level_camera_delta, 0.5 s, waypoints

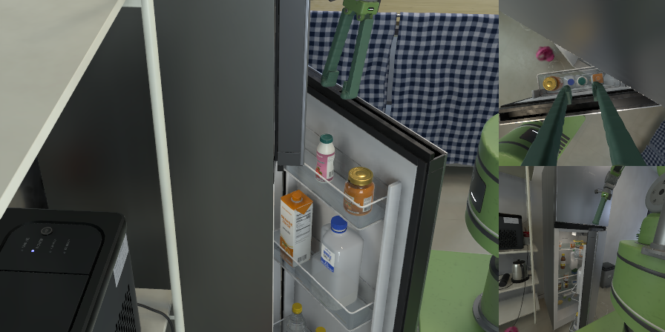R 207 858 1548, -20 97 -13, -55 0 83, 54. Camera 1484, -1 58 82, 100 1 0

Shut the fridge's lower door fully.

R551498498505500493500
